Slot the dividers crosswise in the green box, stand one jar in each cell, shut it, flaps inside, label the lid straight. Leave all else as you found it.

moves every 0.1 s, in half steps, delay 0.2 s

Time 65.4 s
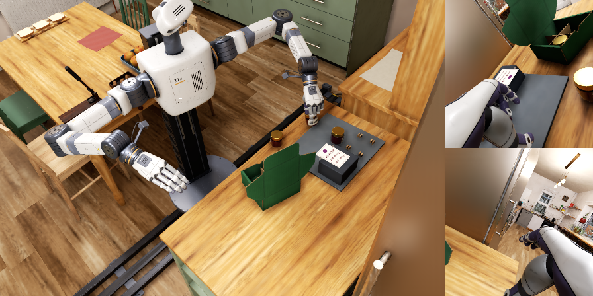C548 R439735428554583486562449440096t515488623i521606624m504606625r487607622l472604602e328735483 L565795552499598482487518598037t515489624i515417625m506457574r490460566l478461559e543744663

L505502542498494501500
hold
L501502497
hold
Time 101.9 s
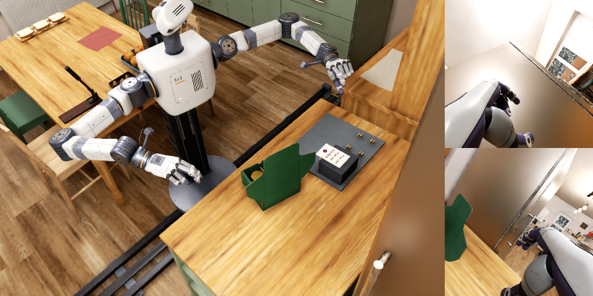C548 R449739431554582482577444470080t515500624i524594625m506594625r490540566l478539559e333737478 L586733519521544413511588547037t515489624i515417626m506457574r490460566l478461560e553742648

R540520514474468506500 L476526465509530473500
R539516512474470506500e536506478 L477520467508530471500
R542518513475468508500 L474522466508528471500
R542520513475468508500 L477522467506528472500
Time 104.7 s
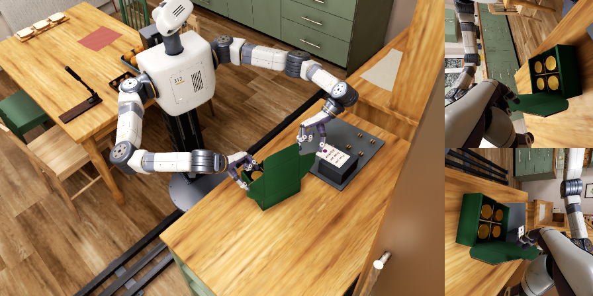C548 R498762446562574474529509595080t515500624i524594625m506594625r490540566l479539559e391743462 L553762475487574434595491471037t515489624i515417626m506457574r490460566l478461560e553739569

R497500499
R497500499 L498502501
hold
L500500500
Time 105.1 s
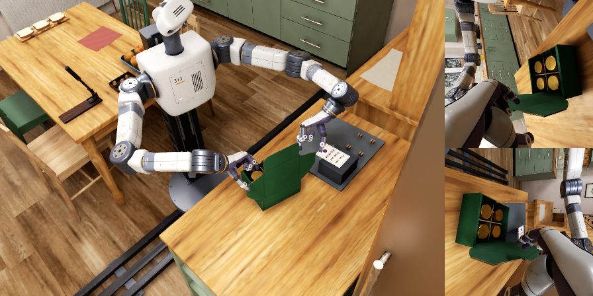C548 R498762446562574474530509595080t515500624i524594625m506594625r490540566l479539559e391743462 L553762475487574434595491471037t515489624i515417626m506457574r490460566l478461560e553739569

hold
L499500498
hold
Lt500501500i501498500m500500502
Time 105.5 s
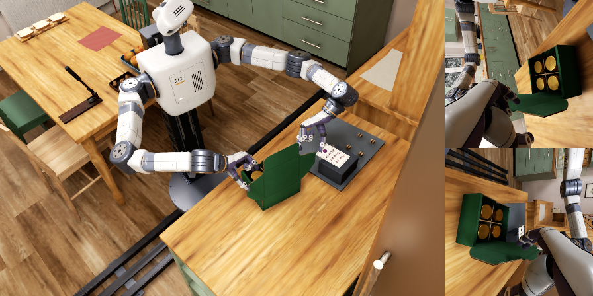C548 R498762446562574474530509595080t515500624i524594625m506594625r490540566l479539559e391743462 L553762475487574434595491471037t515489624i515417626m506457574r490460566l478461560e553739569

Lt500507501i503491501m499498516
Lt500515500i505483500m498483537
Lt500520499i506482499m499450547
Lt500516498i506489499m501442534
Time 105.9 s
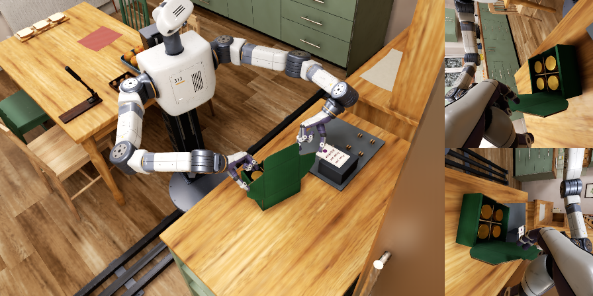C548 R498762446562574474530509595080t515500624i524594625m506594625r490540566l479539559e391743462 L553762475487574434595491471044t515493625i517411626m506457584r490460566l478461560e553739569

Li504493498m502458513
Lm502478501
hold
Lt500501500m500495500
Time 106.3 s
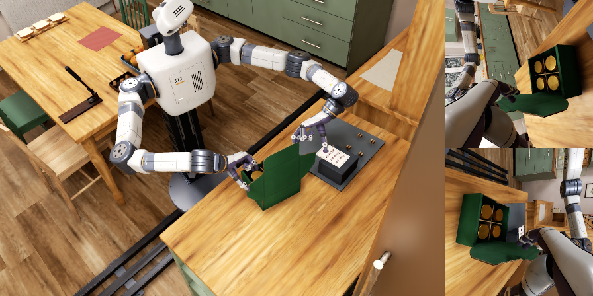C548 R498762446562574474530509595080t515500624i524594625m506594625r490540566l479539559e391743462 L553762475487574434595491471096t515511623i523396625m506402626r490460566l478461560e553739569

hold
hold
hold
R500514500t500511500i500490500m500489500 L500514500t500490502i501508500m500511500
R500530500t500512500i500488500m500488500e496508500 L500528500t500488502i501509500m500512500
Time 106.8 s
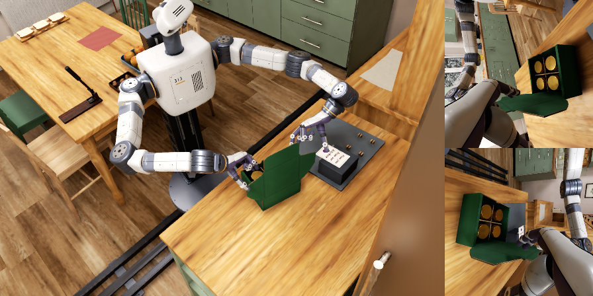C548 R498762446562574474530509595080t515500624i524594625m506594625r490540566l479539559e391743462 L553762475487574434595491471096t515512623i523398626m506394625r490460566l478461560e553739569

R500540500t500511500i500489500m500488500 L501538502t500488501m500512500
R500538500t500510500i500489500m500488500 L500538500t500490500i500508499m500512500
R500538500t500510500i500488500m500488500 L498540501t500491500i500510500m500512500
R500534500502502499500t500510500i500488500m500488500 L498534501501498502500t500490500i500511500m500512500
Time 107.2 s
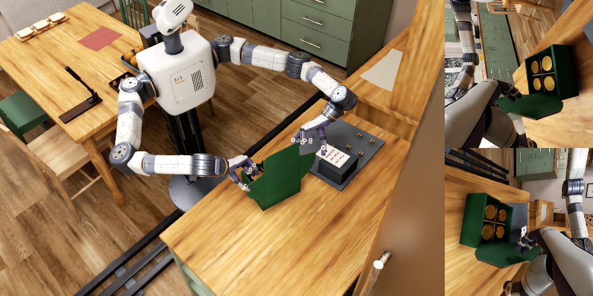C548 R498767446562574474530509595056t515511624i524582626m506582625r490540566l479539559e390744462 L553767475487574434595491472078t515500625i524408626m506406625r490460566l478461560e553740570

R504520500507514501500t500509500i500494500m500495500 L497520499504484504500t500490500i500512500m500512500
R505508502512530501500t500500499 L496508496508470507500t500491500i500512500m500512500
R507498505512538501500t500507499i499495499m500495499r500500498l500500499 L492498497510462511500t500492500i500512500m500512500
R503496510513540500500t500502499i500498499m500498499r500500499l501500500e474488497 L490498503508460512500t500491500i500506500m500505500
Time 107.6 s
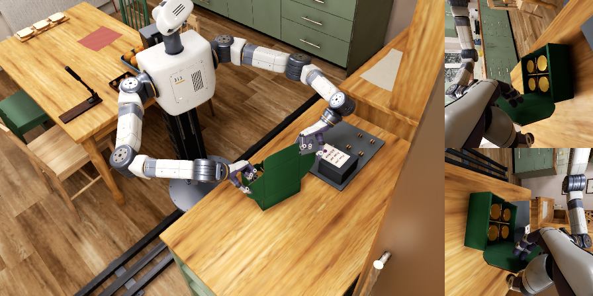C548 R498773446560575472535506593032t515523625i524570626m506570625r490540566l479539559e389748463 L552773475490575435597493478051t515488625i524422626m506422625r490460566l478461560e554744572

R500496513515540499500t500510498i500494499m500494498r500500498l501500499 L488496508506458513500t500490500i500504500m500504500
R498496519514540497500t501517496i499493498m500491497r500500497l501500497 L487498513506460513500t501497499i499502499m500502499
R498498523514540497500t502518496i499492498 L481498516504462513500t501491497i499506498m500505498r500500497l501500498
R498498528513540496500t501514497m499490497r500500497 L477498516504462513500t502484496i499509498m500508497
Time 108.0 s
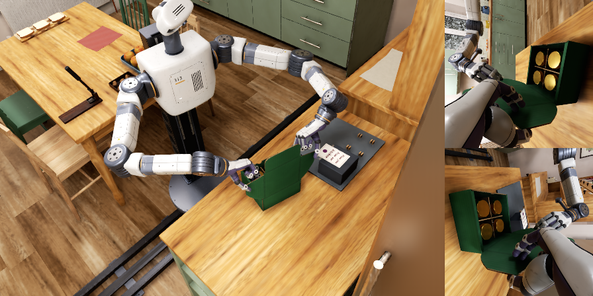C548 R498773448551578464560498580027t515525623i524566625m506569625r490540565l479539559e384747462 L551773476502578438600502506035t515480625i524431626m506430626r490460566l478461560e557746580

R501498529513540496500t500507499i500498500m499492498r500500497l500500498 L477498516503462514500t502483496r500500497l501500497
R503496528513540494500t500500501i500501501m499494499l500500498 L473498513503460514500t501486497r500500497l501500497
R507496528513540494500t501498501r500500497l500501498 L470498511501460515500t501489498i500506499m499508499r500500497
R510498529513538494500t501498501i501502501m500499500r500501497l501501498 L468496507501462515500t500495499i500504499m499507499r500500497l500500498
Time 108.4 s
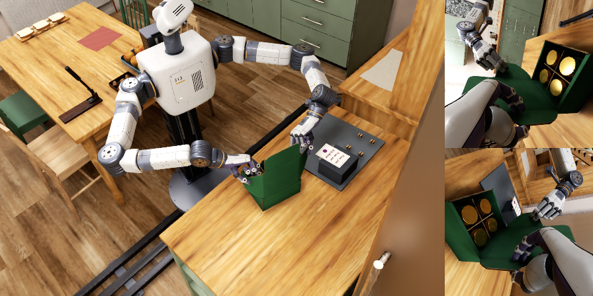C548 R498773453542581458579490560013t515533622i523559623m506564624r490540561l479539555e379744462 L547773479511581442594511533018t516471622i523439624m506436623r490460563l479461557e560746591

R513500531513540491500i501502501r500501499l500501498 L467496505500462513500t500499500i500502500m500504500r500500497l500500498
R519500533512540492500t501500500i501502501r500502500l500501500 L465498502498462514500i500499501m500502500l500500498
R526500534511540490500t501496501i500507501m500506501r500499504l501498504 L461498497498460514500t501500501i500498502m500500501r500499498l500499498
R530498530511536490500r500499504l501498504 L461498493497462513500t500504502i501489502m500490502r500500504l500501503
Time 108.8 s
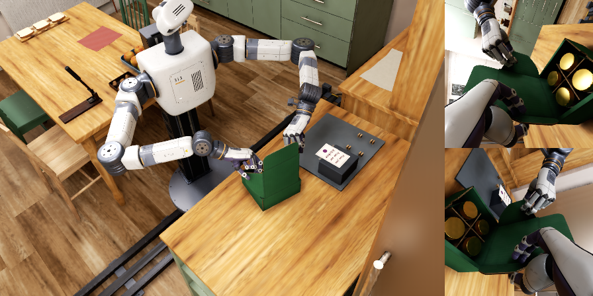C548 R499772458535582455591481536018t514528624i523562624m506562624r490541558l479541553e379742462 L541773481518583447580519557013t515470623i523443623m506442623r490460559l479460554e562744598

R522500518507524492500t501498500r500500502l501498504 L473498491497476508500t500504502l500501504
Rr500500502l500500502 Lt501502501
Rr500500502l500500502 Lr500500502
Rt502503499 Lr500500502l501500502
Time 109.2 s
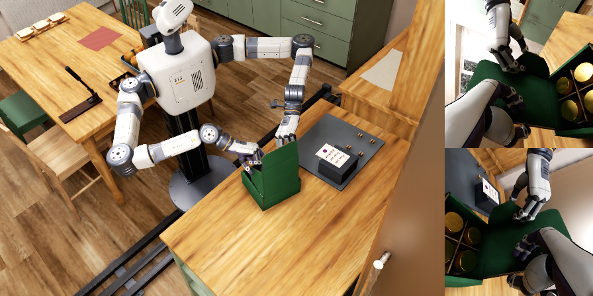C548 R504772463530583453595474515031t514522625i523568625m506568625r490540562l479539557e386746462 L535772480523583449565526571029t514477625i524433625m506433625r490460562l478461556e562740599

R505500502502504499500t502504500r500500502l500500501 L496500497499496503500t502497499r500500502
R517500507504518496500r500500502l500500501 L485500492498484505500t502496499
R522496509505526493500t502505500 L480496487495476509500t502495499r500499501l500500501
R504484500504520494500t502506499 L498482496496482506500t503495499r500499501
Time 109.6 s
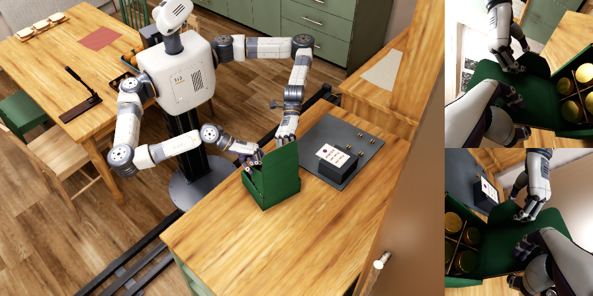C548 R504772463530583453595473513031t514522625i523568625m506568625r490540565l479539559e387747462 L535772479523583450563526573031t514478625i524432625m506432625r490460565l479461558e562740599

R481468485 L523466506497492504500
R469448473t502505499 L538446510t502495499
R471434478502502499500 L539432512
R484426499509512496500 L534418519502500504500e501466520
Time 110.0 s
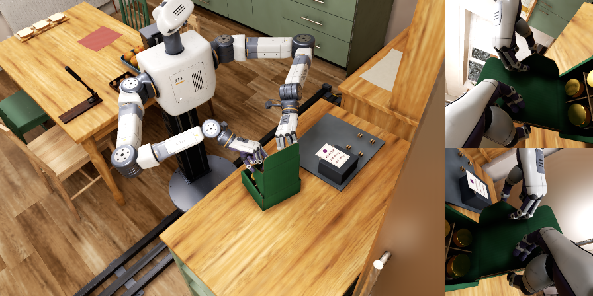C548 R504768462527583452595470501027t515526624i523568625m506568625r490540566l479539559e389748463 L536768479525583450555530578028t516475624i524432625m506432625r490460566l479461559e562740599

R494428523513522491500t499499500e517464498 L532420533504498509500t499500500e502466530
R499430538519528488500t499498500 L544444561505498515500t499502501
R499432543519530488500t499497500 L555474584506498521500
R499434543521530488500 L566488597508496525500
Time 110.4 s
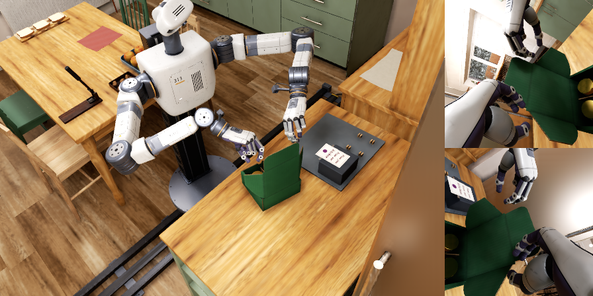C548 R500753463526585454593466490025t516528624i523568625m506568625r490540566l479539559e388741462 L543752484522585452553531579026t516472624i524432625m506432625r490460566l479461559e562734603

R501440538521530488500 L564492593508496525500
R507448528521532488500 L562492585511496526500
R514458515522532489500 L552494566512498530500
R523472502522530489500 L533500522511498532500
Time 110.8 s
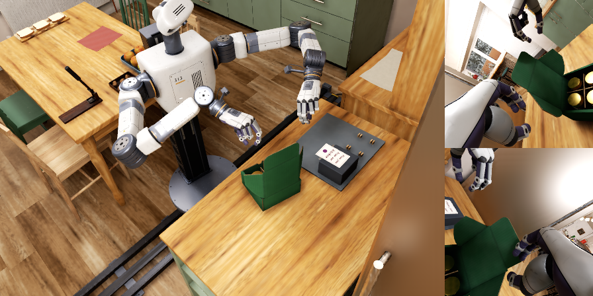C548 R500741471525589462585461465028t516525624i523568625m506568625r490540566l479539559e395735463 L555750503508590456545535582028t515474625i524432625m506432625r490460566l479461559e562735619

R533484486521530488500 L515506477513496536500
R542498472521530488500e544496512 L498510436513496536500
R547506464521532488500e545496514 L489514419514494538500
R549508460521532488500 L485516411511494537500
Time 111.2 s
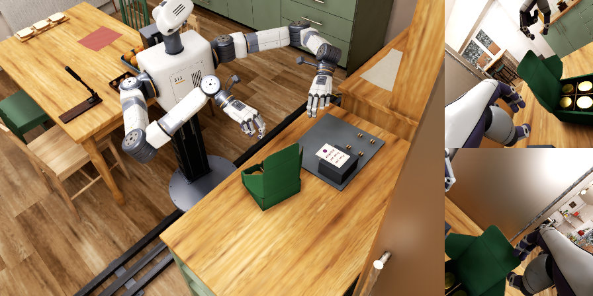C548 R506735472525592470572461443028t515525624i523568625m506568625r490540566l479539559e405732465 L560750506488593464535538586028t515474625i524432625m506432625r490460566l479461559e562737621

R551510459521530488500 L483516412511494537500
R553510458520530486500 L484516414513496536500
R547510464516528488500 L484522414512496534500
R527506478510516493500 L485542420511496532500
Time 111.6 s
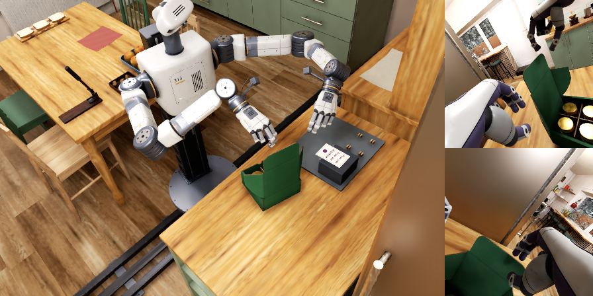C548 R516737464528594479554467423028t515525624i523568625m506568625r490540566l479539559e414732468 L556753489465589471522537590028t515474625i524432625m506432625r490460566l479461559e562738603

L488566435509496527500
R500500500 L494590465505496515500
L496592488
L501558502
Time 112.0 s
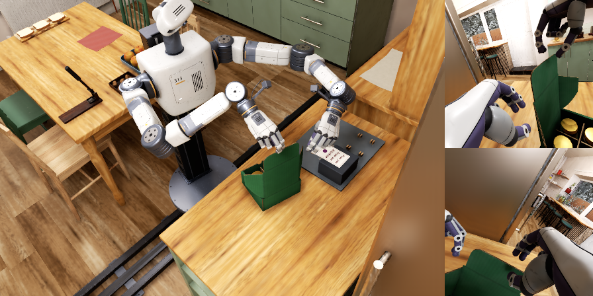C548 R521738460530594482545470416028t515525624i523568625m506568625r490540566l479539559e420733470 L553762474447582477512534593027t515474625i524432625m506432625r490460566l479461559e559742585

L501520502
hold
R497500499
hold
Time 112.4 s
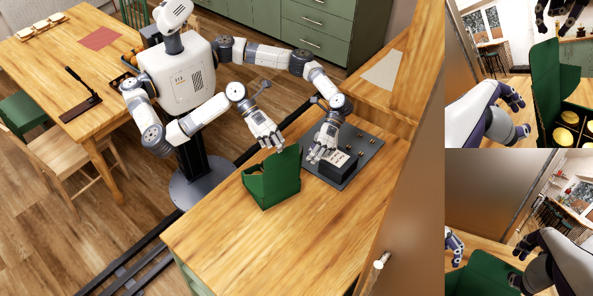C548 R521738460530594482545469416028t515525624i523568625m506568625r490540566l479539559e420733470 L553773474447581477511534593027t515474625i524432625m506432625r490460566l479461559e558748584

hold
L503500501
R503500501 L503498501
L503498501
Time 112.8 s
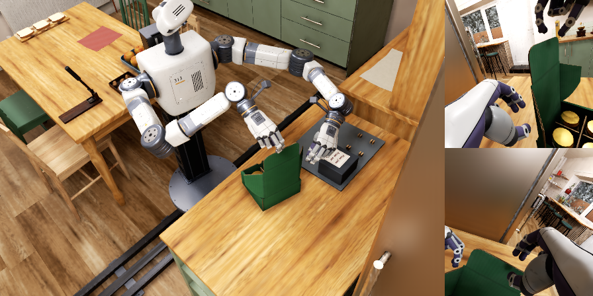C548 R521738460530594482545469416028t515525624i523568625m506568625r490540566l479539559e420734470 L553772474447582477511534593027t515474625i524432625m506432625r490460566l479461559e558748584

hold
hold
R504516496500502500500
R507534492
R507546492
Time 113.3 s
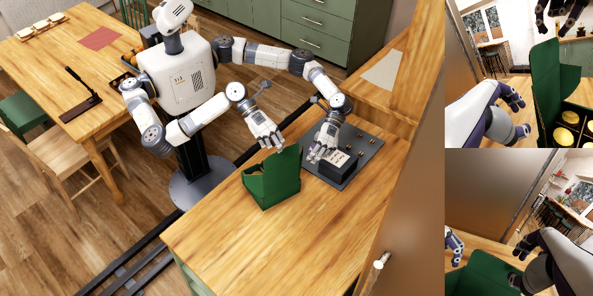C548 R521738460530594482545469416028t515525624i523568625m506568625r490540566l479539559e421734470 L553772474447582477511534593027t515474625i524432625m506432625r490460566l479461559e558748584

R503540496
R500524500
hold
R500500500
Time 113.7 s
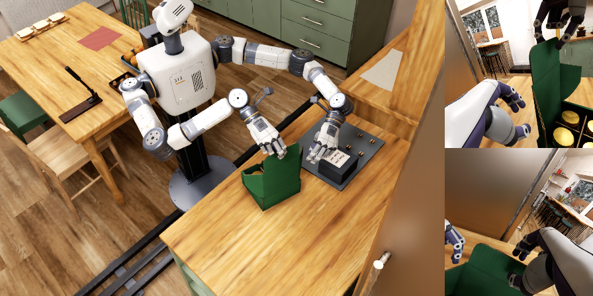C548 R522747459529594481544469416028t515525624i523568625m506568625r490540566l479539559e420739470 L553772474447582477511534593027t515474625i524432625m506432625r490460566l479461559e558748584

hold
hold
hold
Rt500504500i500495500m500495500
hold
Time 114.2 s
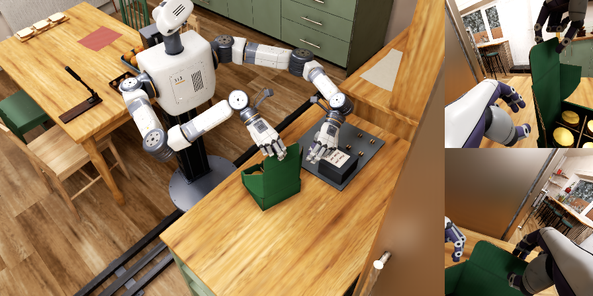C548 R522747459530594481544469416028t515525624i523568625m506568625r490540566l479539559e420739470 L553772474447582477511534593027t515474625i524432625m506432625r490460566l479461559e558748584

Rm500495500
Rt499503500i500495500m500495500
Ri500495500m500495500
Rt500503500i500495500m500495500
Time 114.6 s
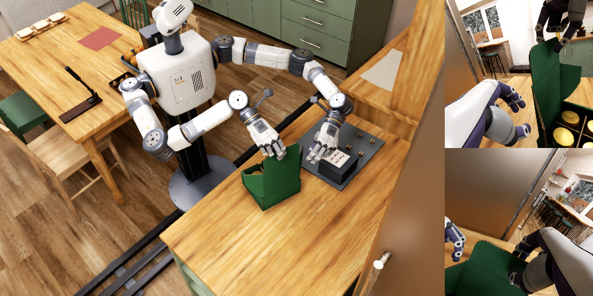C548 R522747459530594481544469416019t516529624i523563625m506563625r490540566l479539559e420739470 L553772474447582477511534593027t515474625i524432625m506432625r490460566l479461559e558748584

Rt500503501i500495500m500495500
Rt500503500i500495500m500495500
Rt500504500i500495500m500495500
Rt500505500i500494500m500495500
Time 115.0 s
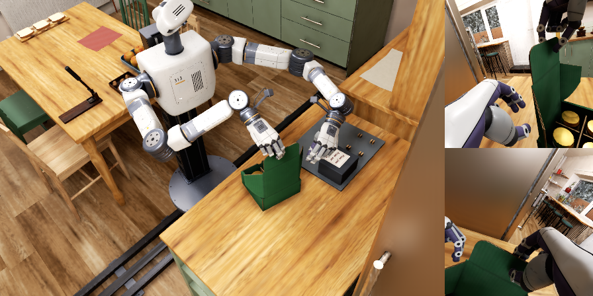C548 R522747459530594481544469416010t515532624i523557626m506557625r490540566l479539559e420739470 L553772474447582477511534593027t515474625i524432625m506432625r490460566l479461559e558748584

Rm500496500
Rt500504500
Rt500505498i499496498m500498498
Rt501514495i498492497m499494496r500501498l500501498
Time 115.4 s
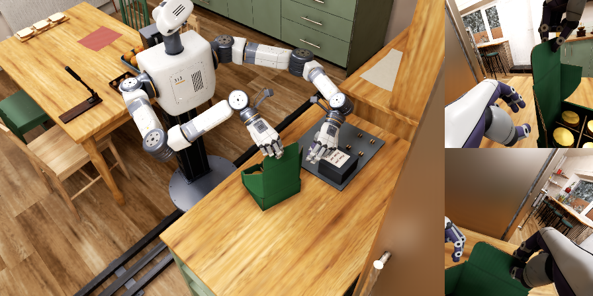C548 R522747459530594481544469416001t515536625i524552626m506552626r490540566l479539559e420739470 L553772474447582477511534593027t515474625i524432625m506432625r490460566l479461559e558748584

Rt503523490i497488495m499490494r500500497l501500497
Rt503525489i497488494m499489494l501500497
Ri497487494m499489494r500500497l501501497
Rr500500497l501500497
R498500501497500499500l500500498
R497500504486500494500r499500497l500500498
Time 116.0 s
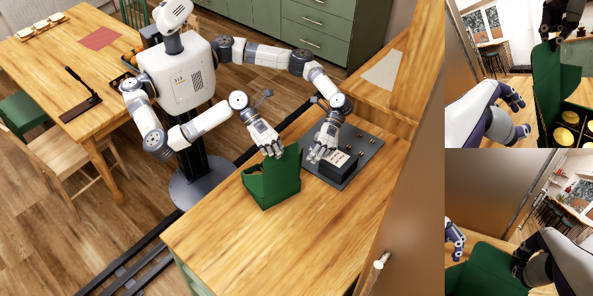C548 R522747459529594481544469416000t515538624i525551625m505550625r491540563l479539556e420739470 L553772474447582477511534593027t515474625i524432625m506432625r490460566l479461559e558748584

R495502509473500486500e480508492 Le500500500
R493504512466500481500e477512489 Le500498500
R492504515463500480500m503489494r500501498l500501498
R491506518464500482500t501524490i493487494
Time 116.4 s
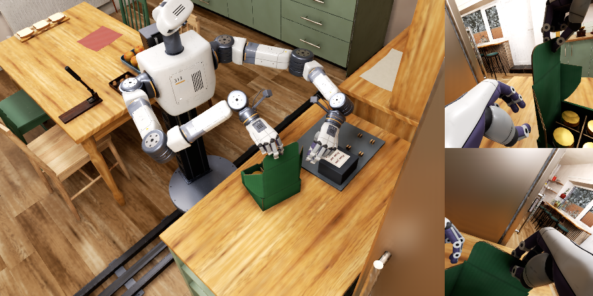C548 R522747459533590473543460419000t516537624i526550625m502550624r490540559l479540553e419740469 L553772474447582477511534593027t515474625i524432625m506432625r490460566l479461559e558748584

R490510521464500482500
R490514525464500482500i494485494m498491495r500501499l500501499
R486520527464500482500
R485528528467500483500e494526501
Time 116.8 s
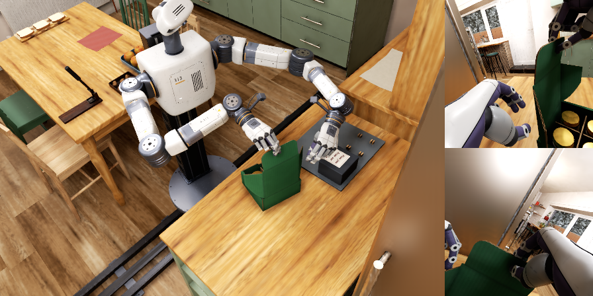C548 R520747462544576452536436432000t516538624i521552625m508550625r490541557l478541552e415743468 L553772474447582477511534593027t515474625i524432625m506432625r490460566l479461559e558748584

R484536526467500483500i502485494m500489494r500501499e494526501
R485544523470500484500
R486550520473500486500
R491554513477502489500i502486494m503487493r499501500
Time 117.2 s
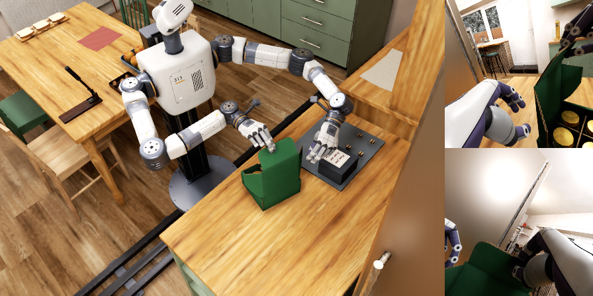C548 R517751469554554435526416452000t514539623i517551625m502550625r490542556l478541551e413750468 L553772474447582477511534593027t515474625i524432625m506432625r490460566l479461559e558748584

R495558507479502488500
R498558501482502491500t501523490i501487494m502488493e504532509
R502554499488500493500i499489495m498491495e504524507
R504538496495500498500
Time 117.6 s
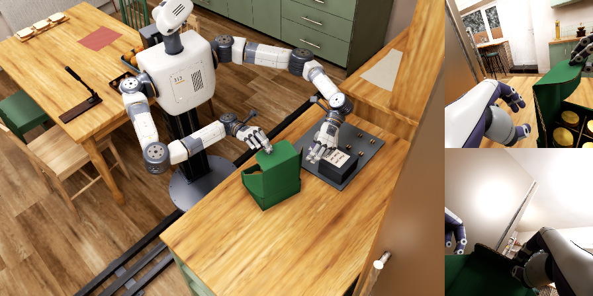C548 R515758471558539428518408465000t516537624i521549625m507550625r490543556l478541551e413756469 L553772474447582477511534593027t515474625i524432625m506432625r490460566l479461559e558748584

hold
hold
hold
hold
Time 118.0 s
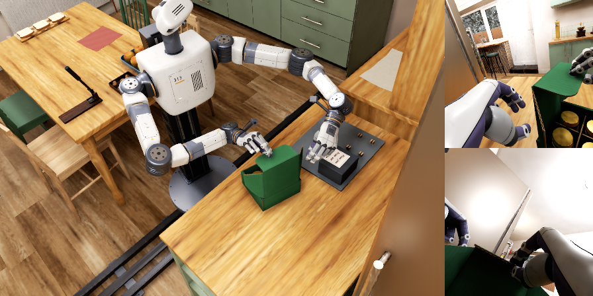C548 R515763472560530425513405473000t515537624i522551625m508553625r489543556l478541551e414759470 L553772474447582477511534593027t515474625i524432625m506432625r490460566l479461559e558748584

hold
L501500497498500501500
Rt500525489i499489495m497487494 L499492494494500501500
L498478487483500502500e502498508
R504516496 L495458480472498503500e504496512
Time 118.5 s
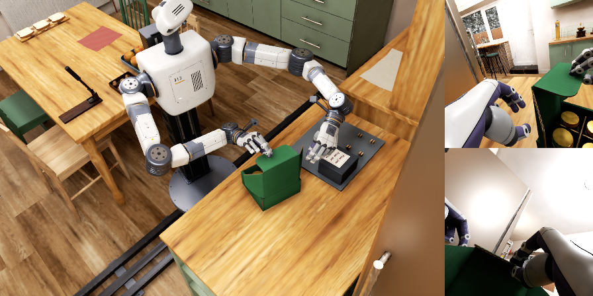C548 R515763472559529425513405473000t515537624i522551625m508553625r489543556l478541551e414759470 L553772474447581476511535593027t515474625i524432625m506432625r490460566l479461559e558748584

Rt502524490i497490496m501483491 L492436475463496502500e504500512
Rm503484492 L493416472454492502500e504500518
R504516494504500504500m501483491 L498400474446486504500e506502521
Ri496488495 L508388480443480506500e506504526
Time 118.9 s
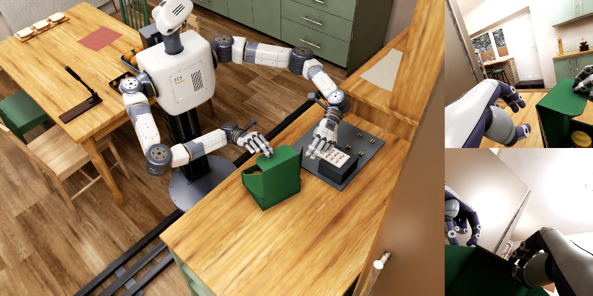C548 R515763472560530425514405473000t514538624i525551626m506554626r489543556l478541551e414759470 L551761470447574459509553584027t515474625i524432625m506432625r490460566l479461559e559747586

L516380488443472506500e506506530
L528380497447466506500e506506530
Rm495485492 L538388508456458506500e506506535
Rm495483491 L546398517466454508500e505506538
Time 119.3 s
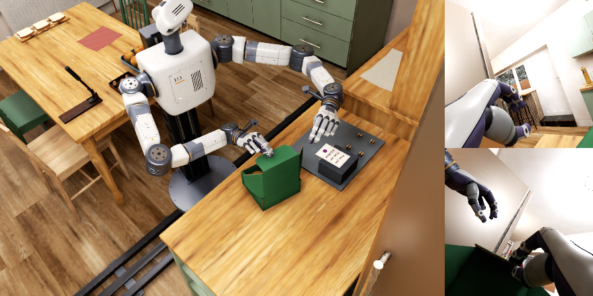C548 R515763472560529425513405473000t515538624i524551626m510554626r489543556l478541551e414759470 L553737465454550426496582558027t515474625i524432625m506432625r490460566l479461559e560748591

L547420523478452509500e505502538
L545446529491454509500
Rt503523490 L536472533508458507500
L525494537519464506500e502502537
